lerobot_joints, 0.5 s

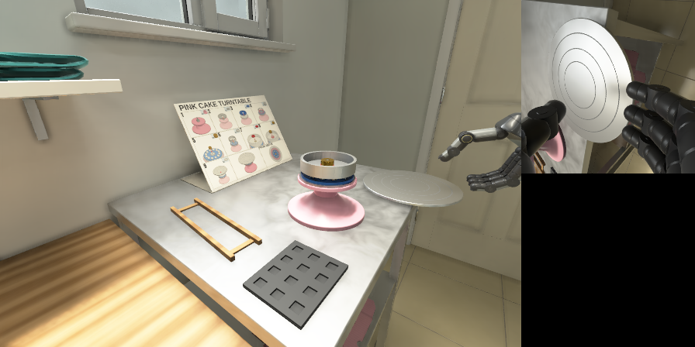R joints 37 49 -26 135 103 58 4, 426 -322 74, 60 19 -78, -74 -26 -62, 69, tips 0 -63 176, 30 29 178, 0 29 178, -30 30 178. Torso joints 635. Base. Camera 311 463 315, 73 -58 -35, -63 -77 -4
{"j1.pos": 37.1, "j2.pos": 48.6, "j3.pos": -26.4, "j4.pos": 135.5, "j5.pos": 103.2, "j6.pos": 57.8, "j7.pos": 4.0, "grip.pos": 45, "thumb_x.pos": 0.0, "thumb_y.pos": -63.0, "thumb_z.pos": 176.1, "index_x.pos": 30.3, "index_y.pos": 29.3, "index_z.pos": 178.3, "middle_x.pos": 0.0, "middle_y.pos": 29.4, "middle_z.pos": 178.0, "ring_x.pos": -30.3, "ring_y.pos": 29.6, "ring_z.pos": 178.4, "t1.pos": 634.6, "forward.pos": 0.0, "left.pos": 0.0, "turn_left.pos": 0.0}

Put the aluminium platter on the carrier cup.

{"j1.pos": 49.0, "j2.pos": 57.7, "j3.pos": -24.8, "j4.pos": 132.4, "j5.pos": 98.9, "j6.pos": 73.5, "j7.pos": -5.6, "grip.pos": 29, "thumb_x.pos": 0.0, "thumb_y.pos": -41.5, "thumb_z.pos": 176.1, "index_x.pos": 30.3, "index_y.pos": 26.3, "index_z.pos": 178.4, "middle_x.pos": 0.0, "middle_y.pos": 25.8, "middle_z.pos": 178.0, "ring_x.pos": -30.3, "ring_y.pos": 26.5, "ring_z.pos": 178.4, "t1.pos": 633.7, "forward.pos": -0.1, "left.pos": 0.0, "turn_left.pos": 0.0}
